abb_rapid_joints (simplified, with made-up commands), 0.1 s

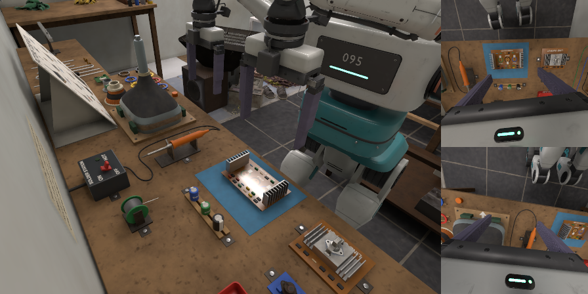R joints 7 112 12 124 -62 88 -138, 324 -357 146, 7 3 -100, 10 99 4, 128. L joints 120 8 -93 75 -61 98 -111, 440 -7 210, 0 0 -100, 0 100 0, 128. Torso joints 196. Base. Camera 822 253 517, -53 -57 -63, -73 68 0
T_ROB_R: MoveAbsJ [6.9,111.9,11.9,124.4,-62.1,88.4,-137.9], v10, fine, tool0;
T_ROB_R: g_MoveTo 128.0;
T_ROB_L: MoveAbsJ [120.3,7.7,-93.3,75.4,-61.0,98.2,-111.0], v10, fine, tool0;
T_ROB_L: g_MoveTo 128.0;
Set_torso [195.7];
Set_base [0.0,0.0,0.0];

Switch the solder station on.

T_ROB_R: MoveAbsJ [13.5,109.5,6.4,125.0,-63.6,88.7,-136.0], v300, fine, tool0;
